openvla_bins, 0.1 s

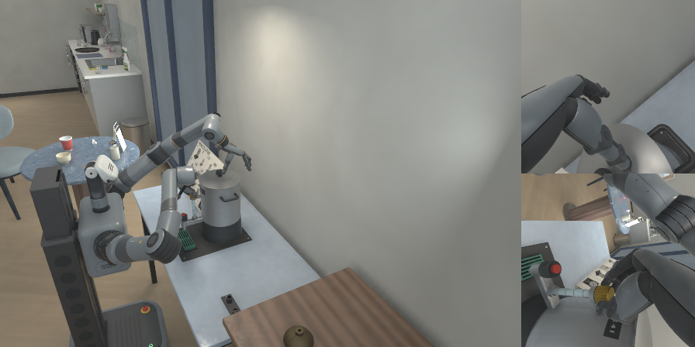R -311 91 1632, 36 54 76, -74 -33 59, 22, tips 16 27 123, 25 66 125, 6 66 124, -13 40 62. L -108 -19 1615, -2 89 46, -93 16 -34, 96, tips 17 13 122, 29 -106 123, 6 -107 125, -18 -107 121. Base. Camera 1115, 2 -89 -46

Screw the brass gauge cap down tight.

128 128 128 127 149 139 19 127 125 130 128 130 128 128 129 128 128 128 127 128 128 128 128 128 128 255 128 128 128 128 128 128 128 128 128 128 128 128 128 128 128
